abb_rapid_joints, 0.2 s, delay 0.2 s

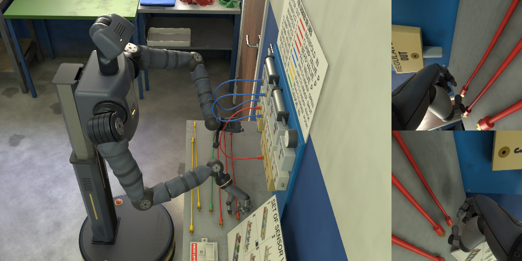R joints 17 13 -27 91 -30 -79 11, 568 -269 841, 2 -67 -74, 100 2 0, 10, tips 17 29 106, 18 65 108, 7 44 75, -10 41 66, -22 40 59. L joints 71 29 -112 92 22 -90 71, 552 244 840, -1 67 -74, -100 -2 0, 10, tips 18 -29 106, 17 -65 108, 6 -43 74, -10 -40 66, -21 -39 59. Torso joints 758. Base. Camera 407 -1213 2197, -2 73 -68, 100 4 1
T_ROB_R: MoveAbsJ [17.4,12.6,-27.0,91.4,-30.0,-79.1,11.1], vmax, fine, tool0;
T_ROB_R: g_MoveTo 10.4;
T_ROB_R: Set_thumb [17.4,28.8,106.2];
T_ROB_R: Set_index [17.7,64.6,107.9];
T_ROB_R: Set_middle [6.5,43.9,74.5];
T_ROB_R: Set_ring [-10.2,40.5,66.4];
T_ROB_R: Set_little [-21.6,39.6,59.3];
T_ROB_L: MoveAbsJ [70.9,28.9,-112.4,91.9,22.2,-90.1,71.5], vmax, fine, tool0;
T_ROB_L: g_MoveTo 9.8;
T_ROB_L: Set_thumb [17.5,-29.3,106.4];
T_ROB_L: Set_index [17.4,-65.1,107.9];
T_ROB_L: Set_middle [6.4,-43.3,74.4];
T_ROB_L: Set_ring [-10.2,-39.8,66.0];
T_ROB_L: Set_little [-21.1,-39.1,59.3];
Set_torso [758.1];
Set_base [0.0,0.0,0.0];

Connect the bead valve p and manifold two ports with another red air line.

T_ROB_R: MoveAbsJ [19.7,11.9,-27.8,85.9,-29.9,-76.4,12.9], vmax, fine, tool0;
T_ROB_R: g_MoveTo 10.7;
T_ROB_R: Set_thumb [17.3,28.3,106.7];
T_ROB_R: Set_index [17.7,64.4,107.9];
T_ROB_R: Set_middle [6.5,43.9,74.7];
T_ROB_R: Set_ring [-10.2,40.7,65.5];
T_ROB_R: Set_little [-21.3,39.5,58.6];
T_ROB_L: MoveAbsJ [70.4,26.9,-113.6,87.3,22.6,-87.0,71.8], vmax, fine, tool0;
T_ROB_L: Set_thumb [17.8,-28.6,106.3];
T_ROB_L: Set_index [17.3,-65.3,107.8];
T_ROB_L: Set_middle [6.3,-43.4,74.6];
T_ROB_L: Set_ring [-10.2,-39.8,65.6];
T_ROB_L: Set_little [-20.8,-39.1,59.3];
Set_torso [757.3];
Set_base [0.2,0.0,0.0];
